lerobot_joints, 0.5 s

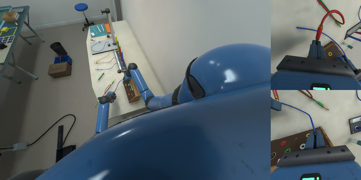R joints 4 12 89 19 -87 103, 568 -174 919, 26 30 -92, 94 -29 17, 11. L joints -27 -1 92 7 -57 -102, 492 -16 866, 45 -35 -82, 66 -49 57, 5. Torso joints 780. Camera 83 -26 1685, 39 -22 -90, -49 -87 0
{"right_j1.pos": 3.7, "right_j2.pos": 12.2, "right_j3.pos": 89.1, "right_j4.pos": 18.5, "right_j5.pos": -86.7, "right_j6.pos": 103.1, "right_grip.pos": 11, "left_j1.pos": -26.7, "left_j2.pos": -0.9, "left_j3.pos": 92.0, "left_j4.pos": 7.2, "left_j5.pos": -57.4, "left_j6.pos": -102.2, "left_grip.pos": 5, "t1.pos": 780.1}

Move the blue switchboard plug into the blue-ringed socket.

{"right_j1.pos": 2.1, "right_j2.pos": 12.5, "right_j3.pos": 89.5, "right_j4.pos": 17.0, "right_j5.pos": -87.4, "right_j6.pos": 104.7, "right_grip.pos": 8, "left_j1.pos": -26.4, "left_j2.pos": -1.1, "left_j3.pos": 92.3, "left_j4.pos": 7.3, "left_j5.pos": -57.5, "left_j6.pos": -102.4, "left_grip.pos": 1, "t1.pos": 779.9}
